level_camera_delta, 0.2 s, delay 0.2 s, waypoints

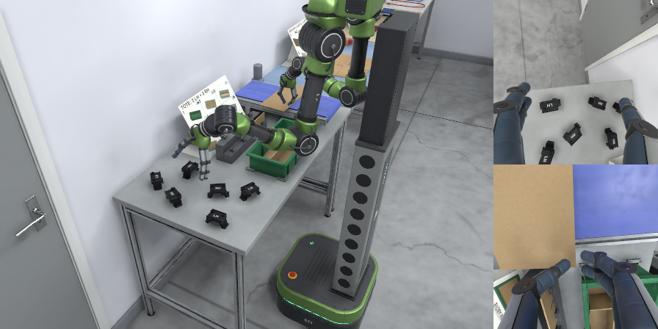R 207 1023 2016, 1 100 -1, 88 -2 -48, 15, tips 0 -17 145, 12 15 146, -12 15 146. L -216 863 1210, -38 91 -18, -75 -19 63, 126, tips 0 75 145, 12 -74 147, -12 -74 147. Base. Camera 2032, -1 58 81, 100 1 0

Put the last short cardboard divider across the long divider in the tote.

R503500502500500500499t500500500i500500501m500500500 L503498502500500500500 B515541500
